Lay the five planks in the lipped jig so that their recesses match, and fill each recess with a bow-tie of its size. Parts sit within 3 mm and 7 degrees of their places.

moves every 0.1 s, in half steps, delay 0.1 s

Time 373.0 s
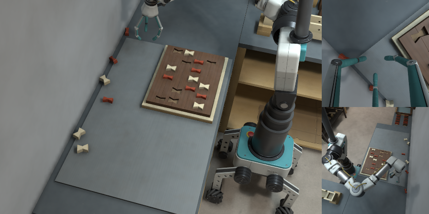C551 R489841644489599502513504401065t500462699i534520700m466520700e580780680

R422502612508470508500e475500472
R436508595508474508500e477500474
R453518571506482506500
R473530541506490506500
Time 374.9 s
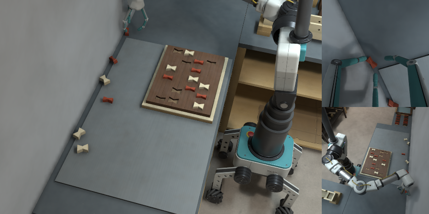C551 R470853671482598505534511407065t500462699i534520700m466520700e575786675

R494530502
R494534500
R494528498
R498516498
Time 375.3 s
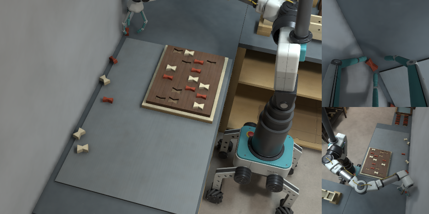C551 R469859671482598505534511407065t500462699i534520700m466520700e574789674

hold
hold
Rt500503500i498498500m502499500
R502500498t500505500i496497500m504497500
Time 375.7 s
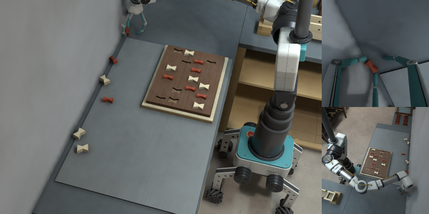C551 R469860671482598505534511407065t500462699i533520700m466520700e574790674

Rt500505500i496497500m504497500
Rt500505500i496497500m504497500
Rt500504500i496497500m505498500
Rt500502500i498499500m503499500
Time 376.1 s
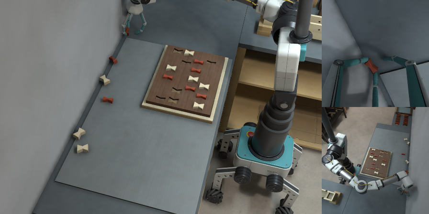C551 R469860671483598505534511407053t500468699i529516700m471517700e574790674

Rt500505498i494497498m507496498
Rt500509498i489494497m511492497
Rt500510497i488493496m513490496
Rt500511498i491495498m513488496
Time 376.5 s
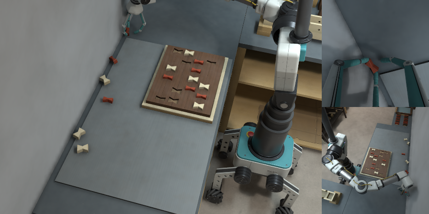C551 R469861671482598505534511407041t500471699i517510696m475517699e574790674

Rt500511498
Rt500509499i499500501m509487497
Rt500507499i503502501m506488498
Rt500505500i506503502m504490499
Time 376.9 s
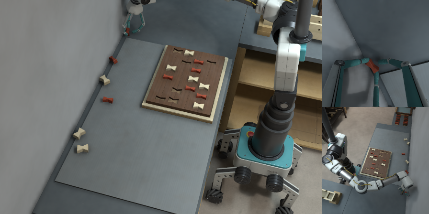C551 R469861671482598505534511407037t500471699i514508696m475518699e574790674

Rt500504500i507504502m503492499
Rt500503499i506503501m503494499
Rt500503499i504503501m503495499
R506494496i503502501m502496500
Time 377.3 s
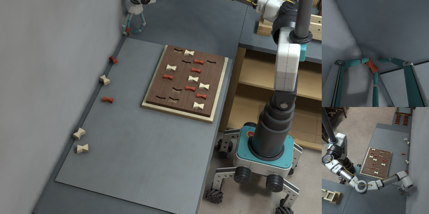C551 R469860671482598505534511407045t500470699i522512698m473516700e574790674

R510490496t500505499i499499500m506494499
R524484494t500509498i493496498m512490497
R538484493
R552486489i496498499m510490497e537494543
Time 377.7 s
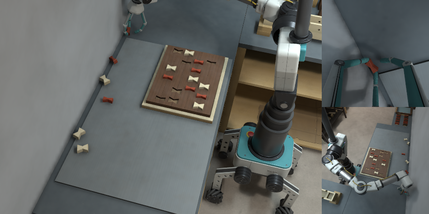C551 R471859671482598505534511407042t500471699i519511697m474517700e575789675

R562490489t500506499i502501501m506491498e543494547
R564494487t500505499i504502501m504492498
R562498489t500504500i505503502m503494499
R548502491t500503500i504502501m503495499
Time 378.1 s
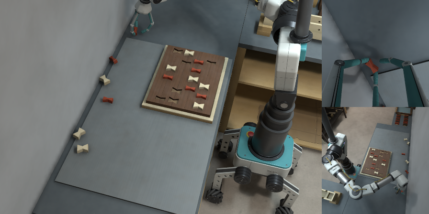C551 R482858669482598505534511407044t500471699i520512698m473517700e585788686

R534506493i503502501
R520508494t500503499i502501500m503496499
R510510496t500502500m502497499
R504508498t500501500i499500500m501499500
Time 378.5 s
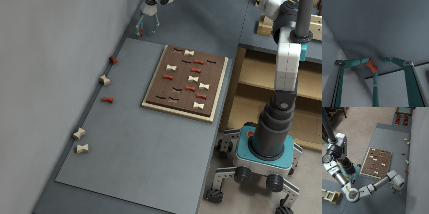C551 R486860668482598505534511407047t500470699i523513699m472517700e589789689

Rt500499500i499500500m499500500
Rt500499500i501500500
Rt500498500i502501500m498501500
Rt500497500i503501500m498501500
